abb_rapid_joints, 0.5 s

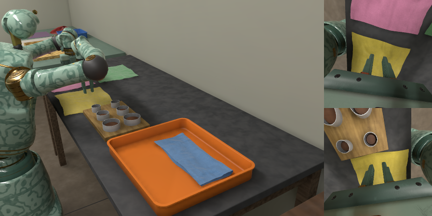R joints 127 43 -87 130 -109 114 -38, 421 -146 106, 0 0 -100, -100 2 0, 23. L joints 113 33 -72 126 -124 132 -44, 423 110 108, -2 0 -100, 100 -3 -2, 24. Torso joints 123. Base. Camera 75 -1483 606, 44 80 -41, 87 -50 -4
T_ROB_R: MoveAbsJ [127.3,42.5,-87.0,130.2,-109.3,113.9,-37.8], vmax, fine, tool0;
T_ROB_R: g_MoveTo 23.5;
T_ROB_L: MoveAbsJ [113.3,32.9,-72.1,126.0,-123.6,131.6,-44.2], vmax, fine, tool0;
T_ROB_L: g_MoveTo 24.4;
Set_torso [123.5];
Set_base [0.0,0.0,0.0];

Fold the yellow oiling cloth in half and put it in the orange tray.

T_ROB_R: MoveAbsJ [124.0,41.5,-88.4,131.5,-112.1,111.5,-33.6], vmax, fine, tool0;
T_ROB_R: g_MoveTo 55.5;
T_ROB_L: MoveAbsJ [110.8,33.8,-74.6,126.3,-125.9,128.7,-45.1], vmax, fine, tool0;
T_ROB_L: g_MoveTo 56.4;
Set_base [0.0,0.1,0.0];
